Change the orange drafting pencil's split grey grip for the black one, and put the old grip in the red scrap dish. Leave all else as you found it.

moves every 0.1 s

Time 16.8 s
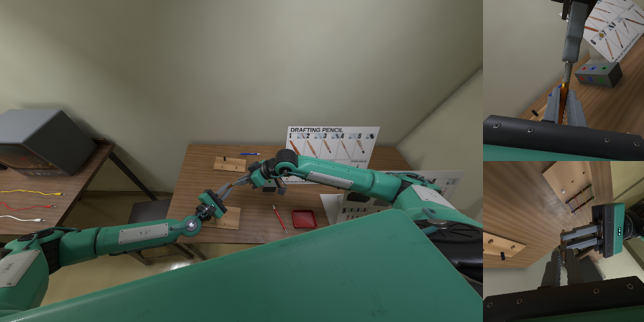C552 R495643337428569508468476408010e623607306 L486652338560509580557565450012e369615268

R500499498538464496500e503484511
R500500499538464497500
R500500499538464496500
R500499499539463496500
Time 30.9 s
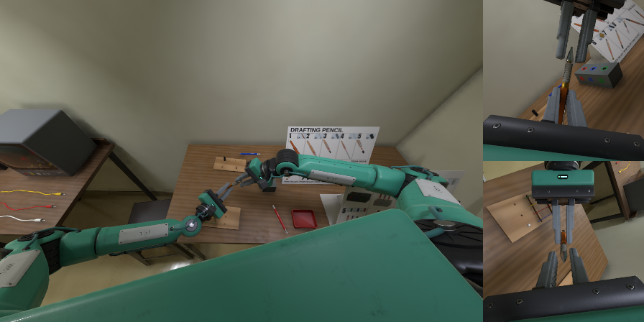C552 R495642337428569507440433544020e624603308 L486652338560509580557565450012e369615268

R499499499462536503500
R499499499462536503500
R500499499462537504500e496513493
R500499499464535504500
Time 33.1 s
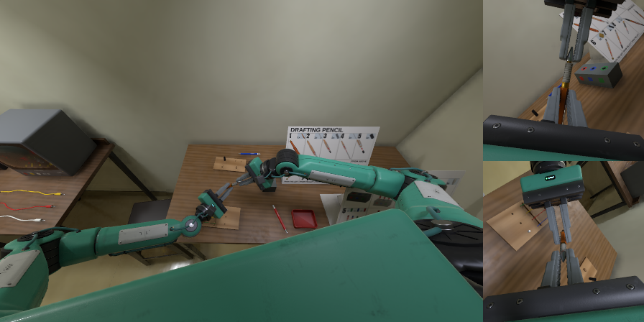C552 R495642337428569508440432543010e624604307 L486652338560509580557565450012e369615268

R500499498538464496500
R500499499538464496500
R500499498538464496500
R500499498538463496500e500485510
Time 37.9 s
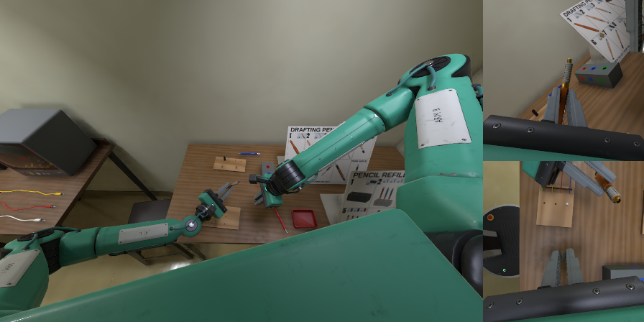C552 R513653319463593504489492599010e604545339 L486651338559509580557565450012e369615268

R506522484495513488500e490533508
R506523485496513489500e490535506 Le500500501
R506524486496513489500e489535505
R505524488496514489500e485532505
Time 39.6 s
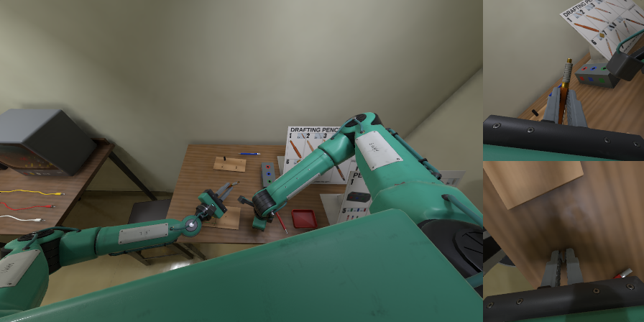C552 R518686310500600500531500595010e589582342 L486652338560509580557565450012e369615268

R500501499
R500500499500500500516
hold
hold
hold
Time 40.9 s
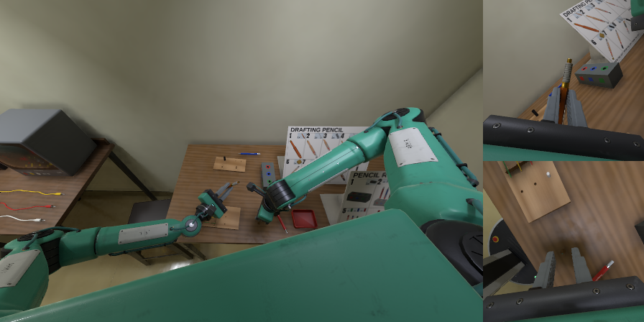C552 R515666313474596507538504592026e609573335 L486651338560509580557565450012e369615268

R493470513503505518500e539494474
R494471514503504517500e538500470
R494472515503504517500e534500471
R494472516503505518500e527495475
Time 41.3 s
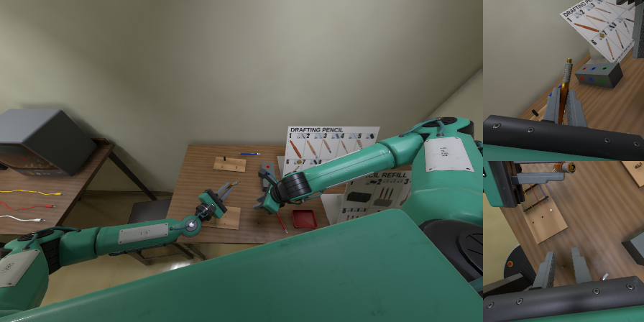C552 R513654320451586514543510590026e625571323 L485651338560509580557565450012e369615268

R494472517502504519500e523492477
R493472517501504518500e521494479
R492472518502504518500
R490474518501503518500
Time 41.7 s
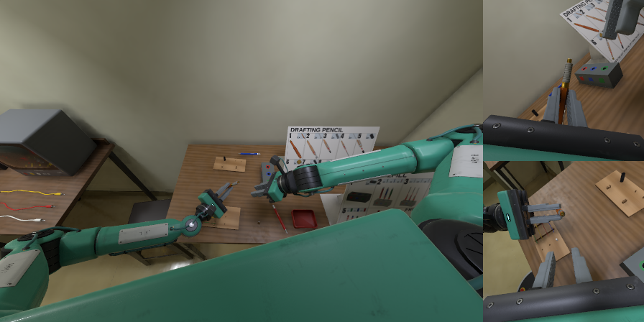C552 R510643327433572519544518588026e634569313 L485652338560509580557565450012e369615268

R487477518501503518500e508513486
R480485517501503519500e502529489
R476495514501503518500e496540492
R476507509501502512500e490545494
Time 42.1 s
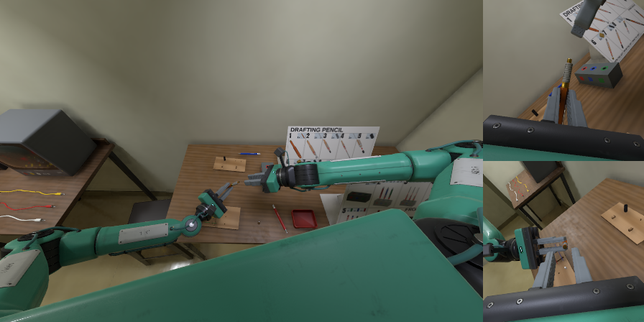C552 R502635336415548524541530586026e635579309 L485652338560510580557565450012e369615268

R478515504500501506500e487543496
R486511500500501503500
hold
hold
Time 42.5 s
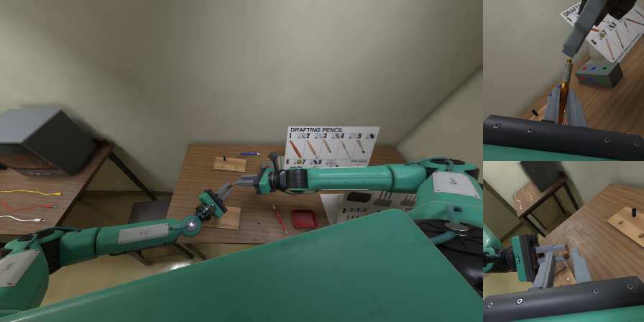C552 R496640337413543525540533586026e632591307 L486652338560509580557565450012e369615268

hold
R494505500
R489511502e490517502
R488511502e489520500
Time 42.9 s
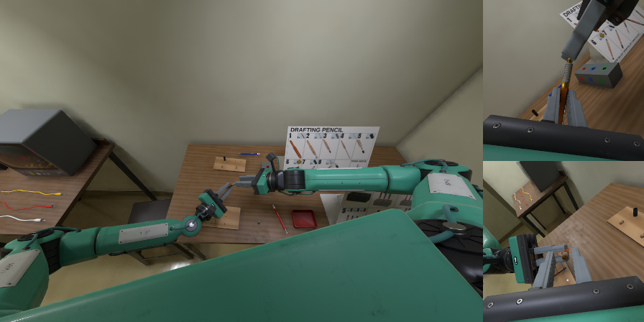C552 R494641338413543525540532586026e630595307 L485652338560509580557565450012e369615268

R490508500501500500500
R494504499
hold
hold
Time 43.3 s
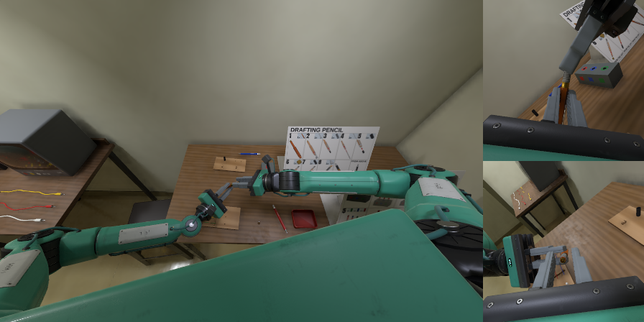C552 R491645338413543525540532586026e628599307 L486652338560509580557565450012e369615268

R500499499500500500474
hold
hold
hold
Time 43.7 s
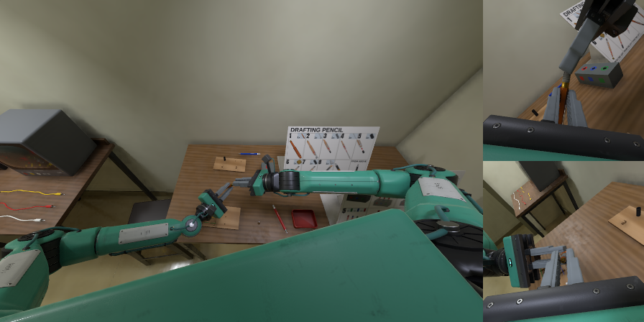C552 R491645338413543525540532586010e628599307 L486652338559510580557565450012e369615268

R501499499
R505495498
R510490498e509493494
R514485497e513491490
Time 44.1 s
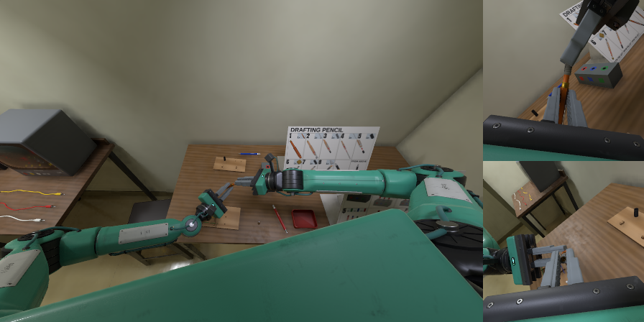C552 R494642338413542525540532586010e630597305 L486652338560510580557565450012e369615268

R516484497e513487491
R510489498
R503496498
R499499499
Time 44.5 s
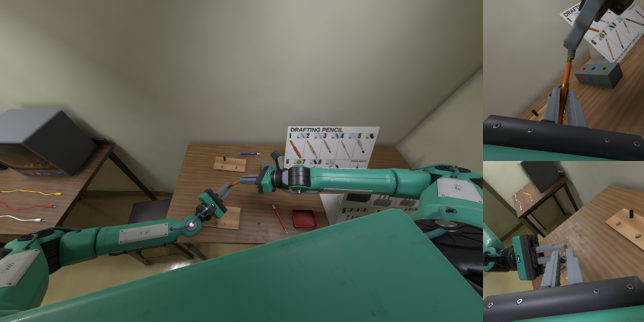C552 R498638338413543525540532586010e634594303 L485652338560509580557565450012e369615268

hold
hold
hold
R522494493499502493500
R544491487497503486500
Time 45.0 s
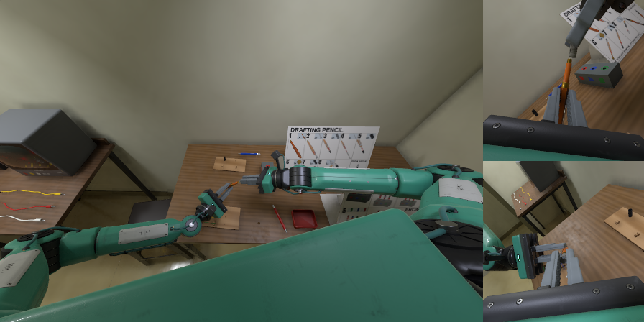C552 R501637337415546526542531585010e636590301 L486652338560510580557565450012e369615268

R554497482497503484500
R554506481497503484500
R553513481497503484500
R552517480497503484500
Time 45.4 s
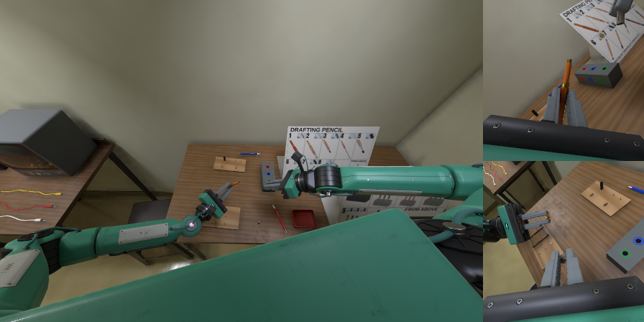C551 R525639329430566527553523582010e647572290 L485652338560509580557565450012e369615268

R551519479497503484500
R552520478496503484500
R551522479496503484500
R549524479497503484500
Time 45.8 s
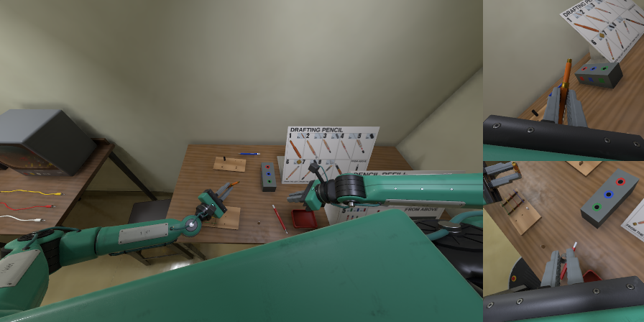C551 R548648320448582526561514578010e653559278 L485652338560509580557565450012e369615268

R547528481497503483500
R543533483497503484500
R532538487497503486500
R519538492498502489500
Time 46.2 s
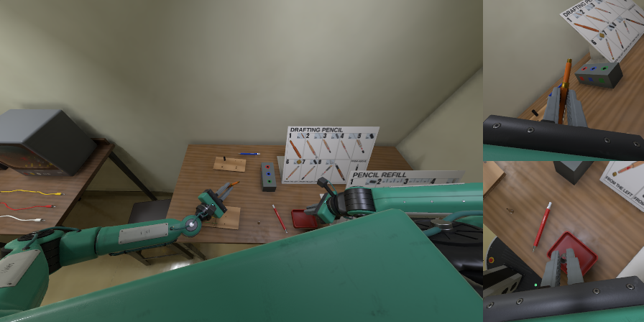C551 R566662314469592523566503575010e654557276 L485652338560509580557565450012e369615269

R508523496499501494500
R502507498
hold
hold
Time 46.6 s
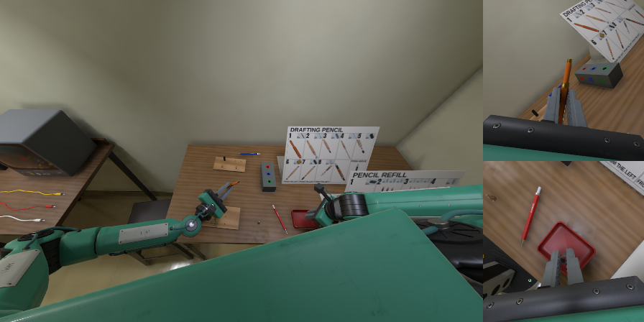C552 R568669312474594523567500574010e653560278 L485652338560509580557565450012e369615268

R499499499
hold
hold
R499499499
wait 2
R499512499
R499524499
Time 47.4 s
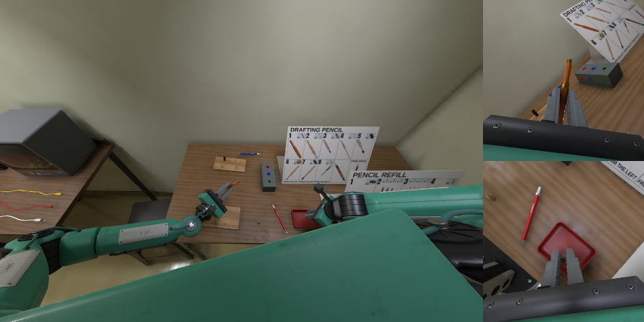C551 R568671313474594523567500574010e653562279 L485652338560509580557565450012e369615269

R499525499
R499519499
R499514498
R500510498
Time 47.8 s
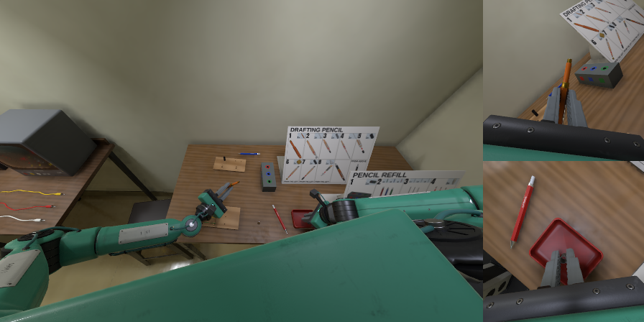C552 R568680312474594523567500574010e651569282 L485652338560510580557565450012e369615268

R500505499
R499501499500500499516
R499500499
hold
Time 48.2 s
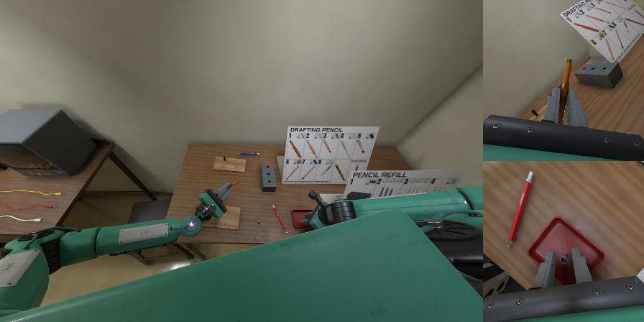C551 R568682312475594523567500574026e650570282 L485652338560510580557565450012e369615268

hold
hold
hold
R498481501500501500500
R495464504500501500505
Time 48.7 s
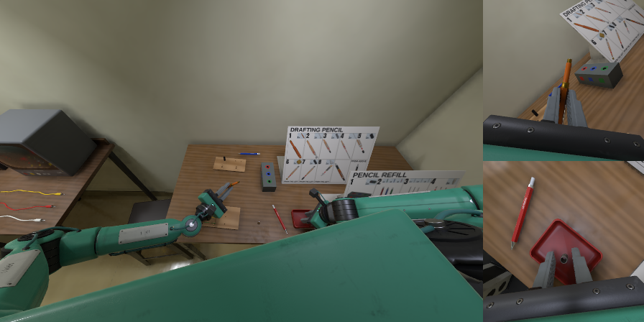C552 R568679313475594523567500574026e651568282 L485652338560510580557565450012e369615268

R484462513500502500500
R472469523500503500500
R465478530500503500497e489520525
R463485533500504500500
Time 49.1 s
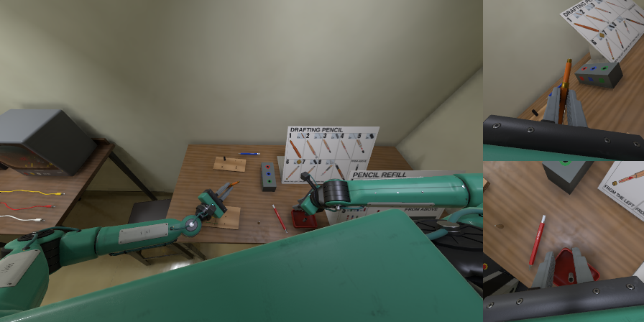C551 R556665324476594524571500571028e649570286 L485652338559510580557565450012e369615268

R462489534500504500500
R461492533500503500500
R461493534501503500500
R461494533501504500500
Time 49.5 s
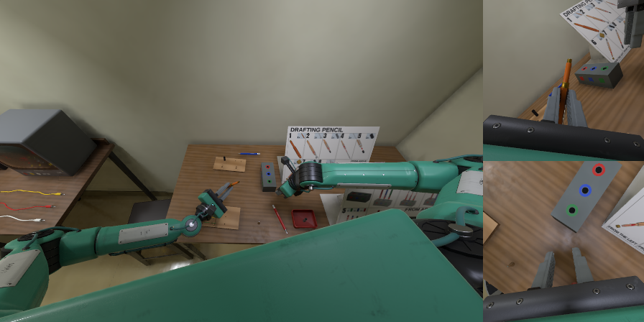C552 R539661339477594525574500567028e639582301 L485651338559510580557565450012e369615268

R461494534501504500500
R461494534500504500500
R461494534500504500500
R461495534501503500500e461512533
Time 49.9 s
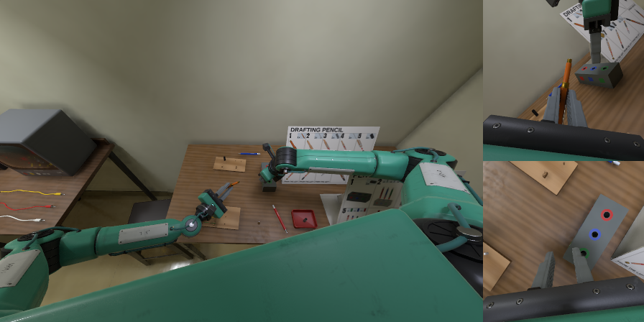C552 R522659355479594526578501562028e624591316 L486651338559510580557565450012e369615268

R460494534501503500500
R461494535501504500500
R461494534500504500500
R461494534500503500500
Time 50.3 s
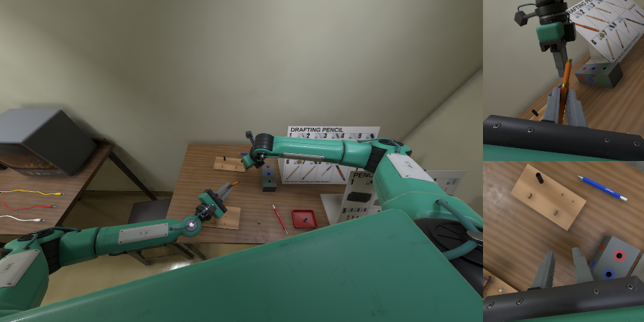C552 R505657370480594527581500558028e607595328 L486651338559509580557565450012e369615268

R461494534501503500500
R461495534501504500500
R462497534501504500500
R462499534501503500500
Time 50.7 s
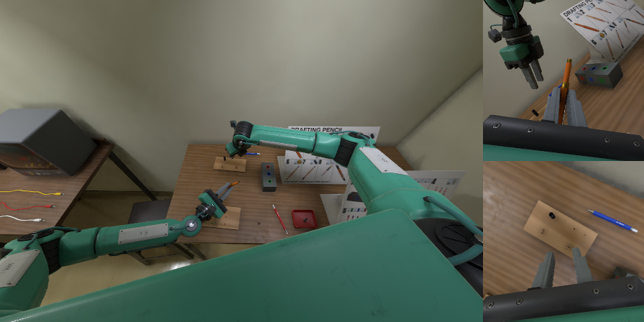C552 R488656386482594528584500554028e588596337 L486651338559509580557565450012e369615268

R463505533501503500500
R465512532501504500500
R474523523501503501500
R485529513501502501500
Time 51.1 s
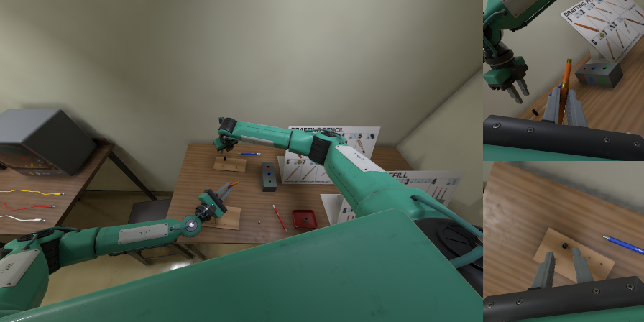C552 R475664398483594529587500550028e569597341 L486651337559509580557565450012e370615268

R495521505
hold
hold
hold
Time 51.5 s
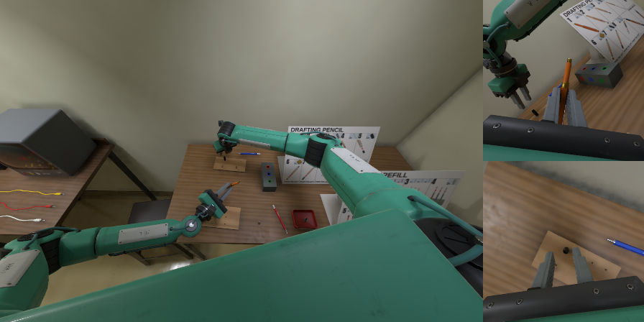C552 R474667399483594530587500549028e565600341 L486651337560509580557565450012e369615268

hold
hold
R501499499
R502499499
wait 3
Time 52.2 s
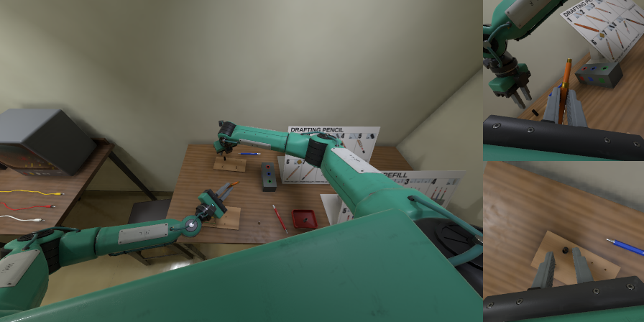C552 R474667399483594530587500549028e566600340 L486651337560509580557565450012e369615268

R500515502
R499530504
R499531502
R500522500
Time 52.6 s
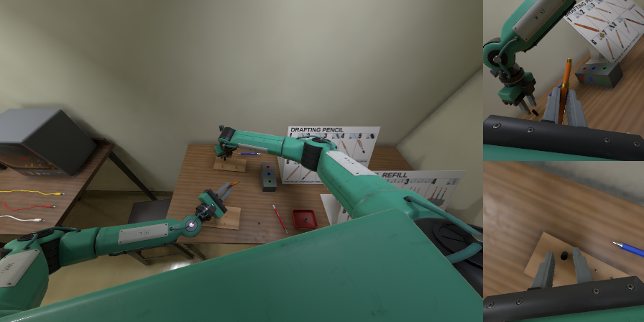C552 R474676400483594530587500549028e562603339 L486651337559509580557565450012e369615268

R500510499
R501502499
Re497504498
R501499499500500500472
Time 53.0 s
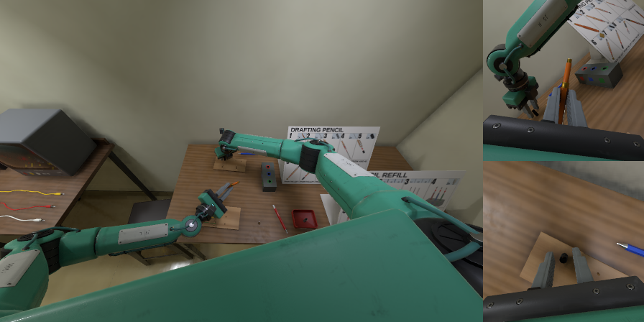C552 R474680400483594530587500549028e561605338 L486651337560509580557565450012e369615268

hold
hold
hold
R501497499
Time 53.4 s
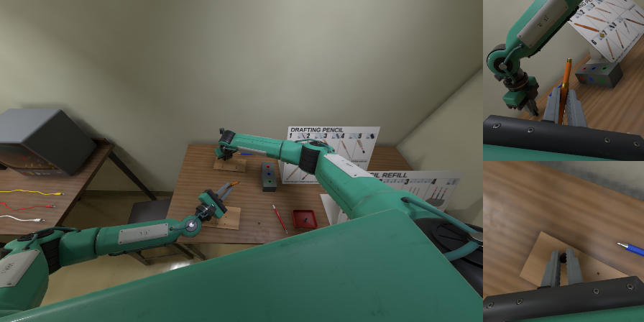C552 R474680400483594530587500549010e561605338 L486651337560509580557565450012e369615268

R501489499
R501479499
R500471499
R500470499
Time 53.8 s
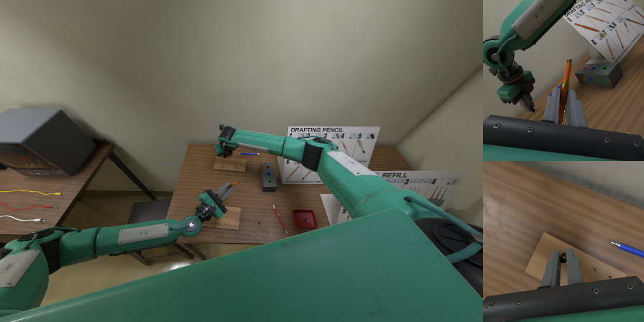C552 R474673400483594530587500549010e564602339 L486651337560509580557565450012e369615268

R500480499
R501493499
hold
hold
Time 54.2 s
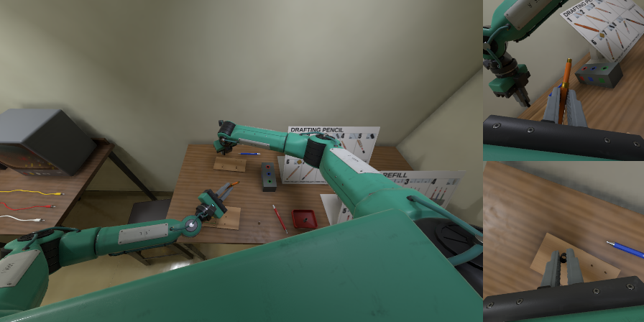C552 R474668400483594530587500549010e565600340 L486651337560509580557565450012e369615268

R505479489501496506500
R511460478503492512500
R519458468504491514500
R522466461504490514500
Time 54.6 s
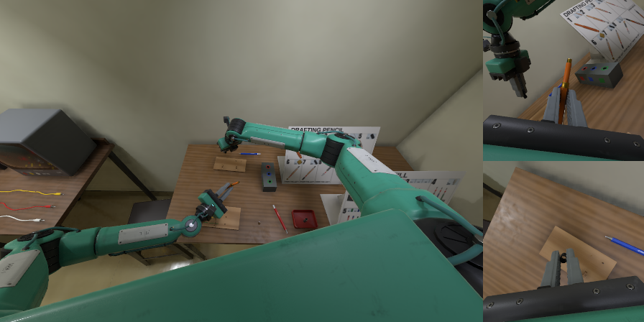C552 R478655392468589531582509557010e582598338 L486651337560509580557565450012e369615268

R524472458504490515500e558502477
R525474456504490515500
R525476455504491515500
R525477454504491514500
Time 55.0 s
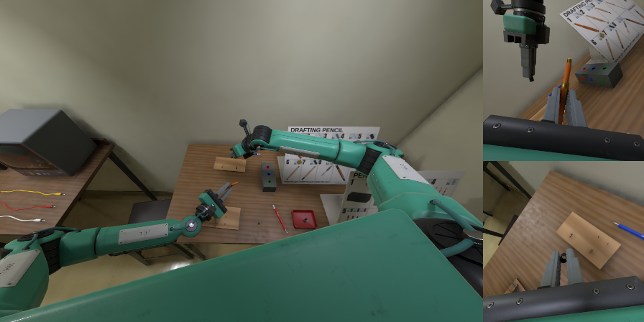C552 R489644374445578531570522568010e607598327 L486652337560509580557565450012e369615268

R526478454505491514500
R526479454505491515500
R525480452506491515500
R523480451506491515500
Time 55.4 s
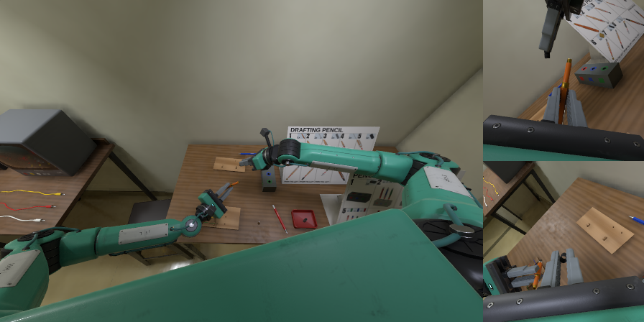C552 R500635355427562529555529579010e628592311 L486652338560509580557565450012e369615268

R517487451506492515500
R508496454506493514500
R492508471504495510500
R481517489502497505500
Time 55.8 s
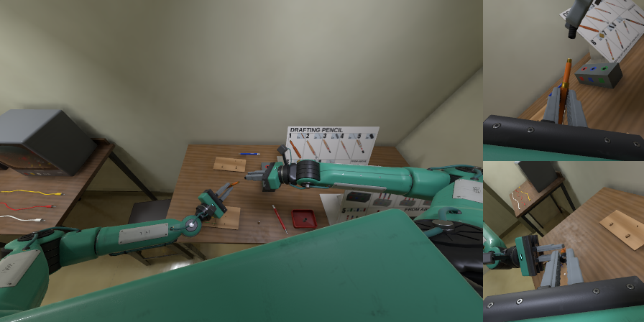C551 R503634338414544525541531586010e637591299 L485652338560509580557565450012e369615269

R484513499
hold
R500500498
hold
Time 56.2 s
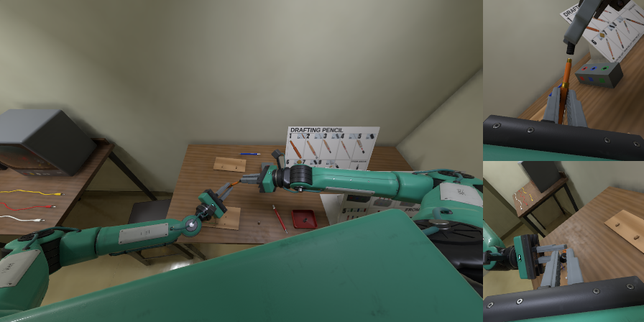C552 R499637338413543524540531586010e635596300 L486652338560509580557565450012e369615268

hold
R498501499
R496503499
R497502499
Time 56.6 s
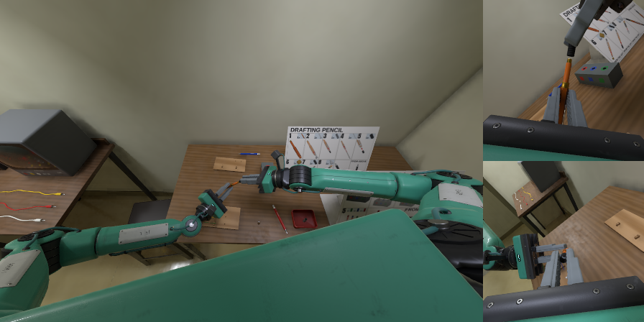C552 R499638338413543524540531586010e634597300 L485652338560509580557565450012e369615268

hold
hold
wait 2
R499500498
hold
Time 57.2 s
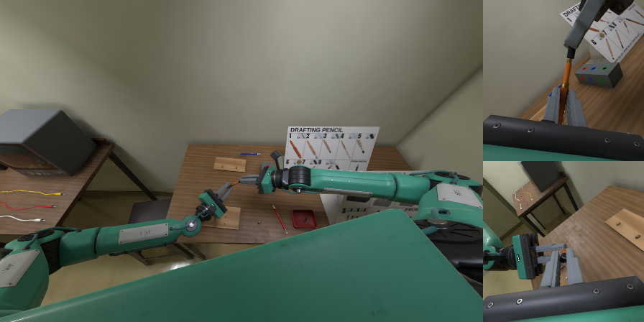C552 R498639337413543524540531586010e634597300 L485652338560509580557565450012e369615268

hold
hold
R500498499500499500500
hold
R499499499
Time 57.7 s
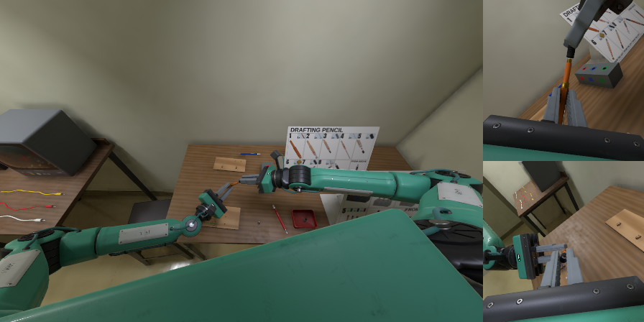C552 R498638338413543524539531587010e634596300 L485652338560509580557565450012e369615268

R497502498
R495503499
R495503499
R497502499
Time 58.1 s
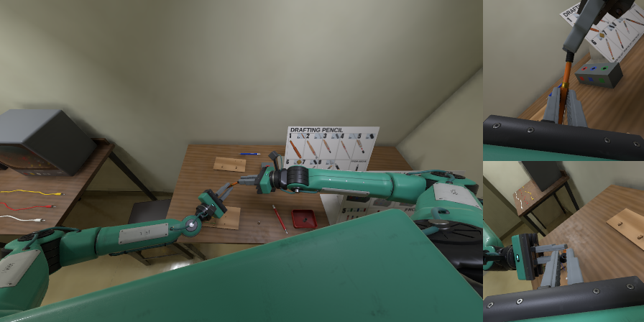C552 R497640337413543524539531587010e633598301 L486652338560509580557565450012e369615268

hold
hold
R493505500
R486511500
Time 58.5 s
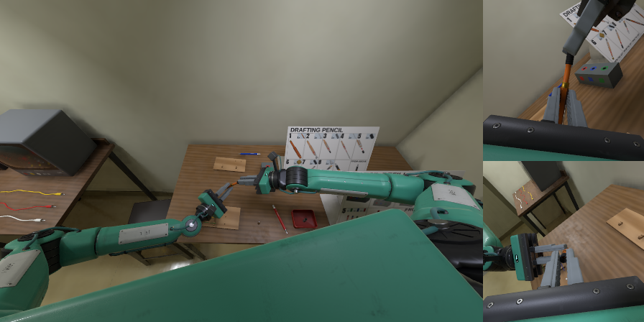C551 R495641338413543524539531587010e631600301 L485652338560510580557565450012e369615268

R486511500
R491508500
R495504499
hold
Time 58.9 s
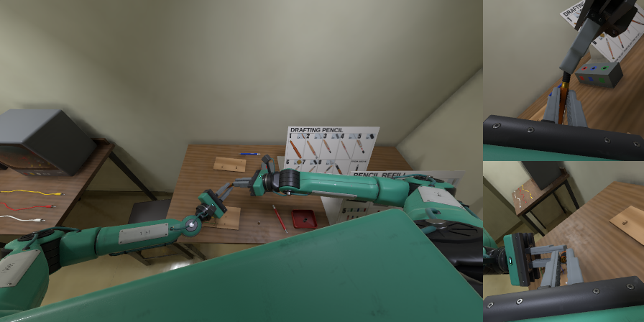C552 R491645338413543524539531587010e628605302 L485652338559510580557565450012e369615268

hold
hold
R500499499500500500515
hold
hold
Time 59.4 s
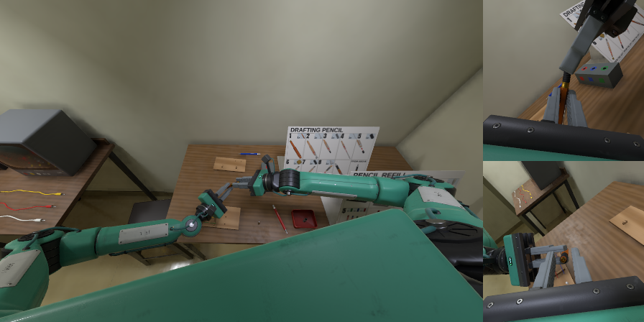C552 R491645338413543524539531587025e628605302 L486652338560509580557565450012e369615268

hold
R501497499
R512488497500500498500
R525481494500499494500
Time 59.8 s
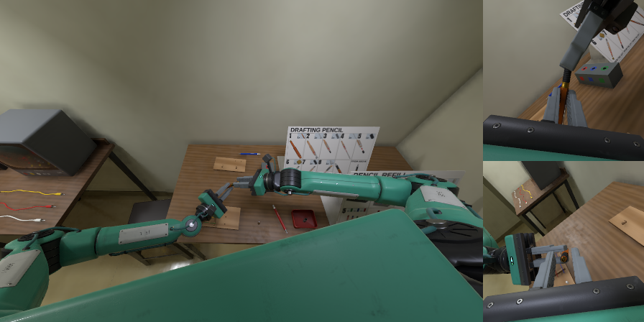C552 R492644338413543524539531587025e630602302 L486652338560509580557565450012e369615268

R533489484499498484500
R536504473499496473500
R529522465498494467500
R522536463497493466500
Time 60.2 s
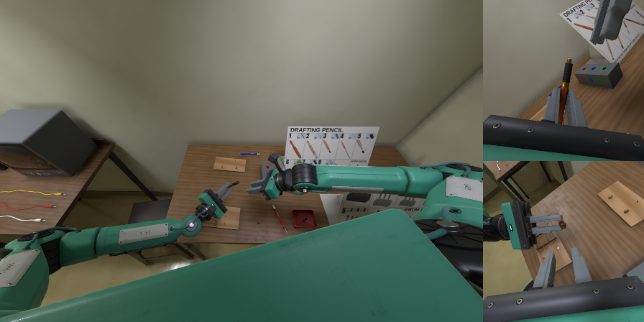C551 R506642330428567520543520588025e635591303 L485652338560509580557565450012e369615268

R517543463496493466500
R515545466496492466500
R514547470495491466500
R513548476494491467500e452529529
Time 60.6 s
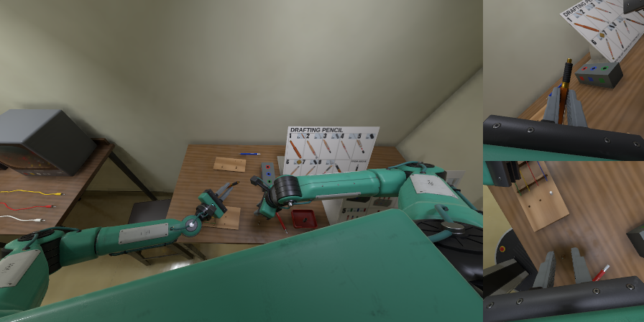C552 R515663314473596507537504593025e622602312 L485652338559510580557565450012e369615268

R509543485495494475500
R504536492496496483500
R502522496498498491500
R501507498
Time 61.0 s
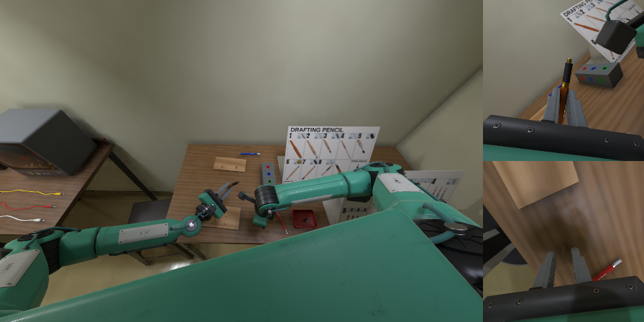C552 R518678310500600500532500595025e609609318 L486651338560509580557565450012e369615268

hold
hold
R499509499
R499517499
